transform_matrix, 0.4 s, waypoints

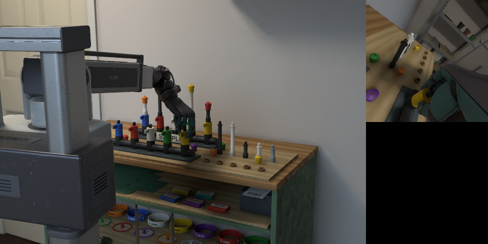R 552 -189 941, -1 -1 -100, -36 -93 1, 21, tips 15 27 121, 24 63 123, 6 63 123, -8 29 64, -17 31 56. Base. Camera -1056 -755 1384, 92 33 -23, 33 -94 -1
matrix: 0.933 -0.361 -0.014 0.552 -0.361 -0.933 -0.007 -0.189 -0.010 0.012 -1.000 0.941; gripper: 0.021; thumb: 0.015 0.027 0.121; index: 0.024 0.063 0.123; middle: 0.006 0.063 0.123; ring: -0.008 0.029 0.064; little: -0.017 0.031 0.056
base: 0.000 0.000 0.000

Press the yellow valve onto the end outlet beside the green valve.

matrix: 0.933 -0.360 -0.016 0.552 -0.360 -0.933 -0.003 -0.189 -0.013 0.009 -1.000 0.927; gripper: 0.006; thumb: 0.018 0.056 0.110; index: 0.022 0.049 0.119; middle: 0.005 0.048 0.116; ring: -0.009 0.029 0.062; little: -0.016 0.030 0.058
